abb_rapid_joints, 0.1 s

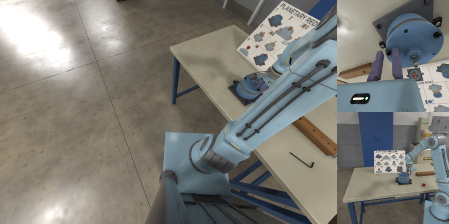R joints 30 18 -10 116 -10 54 14, 394 -257 963, 1 0 -100, 94 34 1, 21. Torso joints 463. Camera 1 188 1429, 43 3 -90, 6 -100 0
MoveAbsJ [29.8,17.6,-9.7,115.9,-9.7,54.2,13.8], vmax, fine, tool0;
g_MoveTo 20.9;
Set_torso [462.6];

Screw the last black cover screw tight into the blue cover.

MoveAbsJ [33.9,16.9,-4.2,116.8,-12.1,53.5,-10.0], vmax, fine, tool0;
